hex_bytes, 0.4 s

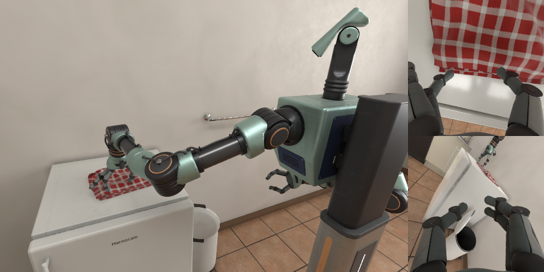R 348 575 920, -98 12 -13, -17 -70 69, 30, tips 0 -24 145, 12 23 147, -12 23 146. L -336 525 796, -12 99 12, 77 1 63, 106, tips 0 47 145, 12 -103 128, -12 -50 147. Camera 1419, 1 35 94, 100 -4 0

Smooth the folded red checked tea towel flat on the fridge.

800800800800800800C228008008008008008008008008007ED8088F1800800800289800800800800800800800800800
